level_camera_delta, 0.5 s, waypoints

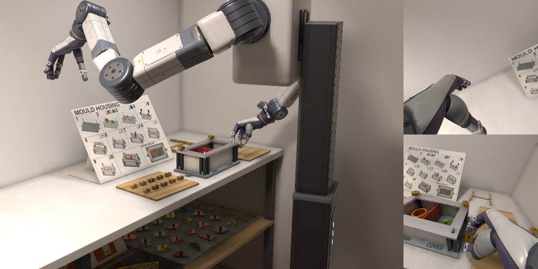R 151 588 2154, -41 85 -32, -75 -11 65, 20, tips 15 26 124, 23 61 126, 7 62 125, -10 40 59, -21 40 53. L -424 239 1690, 0 100 0, 91 0 -40, 96, tips 15 12 123, 21 -106 124, 4 -106 125, -13 -107 122, -28 -104 102. Base. Camera 666, 0 25 97, 100 0 0

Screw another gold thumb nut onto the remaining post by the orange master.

R457444436523472490484t500513497i500496498m499492497r499502498l500502498 L500500500 B500500500
